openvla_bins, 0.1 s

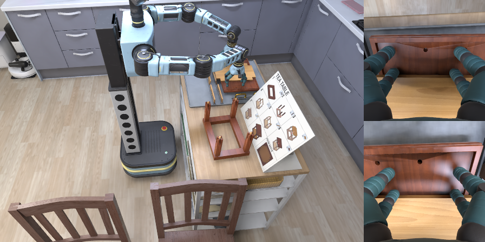R 323 -235 1570, 1 66 75, -100 5 -3, 79, tips 19 -48 131, 19 47 131, -19 48 131, -19 -48 131. L 310 -400 1712, 0 57 82, 100 -5 3, 80, tips 19 48 131, 19 -48 131, -19 -48 131, -19 48 131. Base. Camera 1076, 0 -66 -75

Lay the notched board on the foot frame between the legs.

128 128 128 128 128 128 182 128 128 128 128 128 128 128 128 128 128 128 128 128 128 128 128 128 128 183 128 128 128 128 128 128 128 128 128 128 128 128 128 128 128
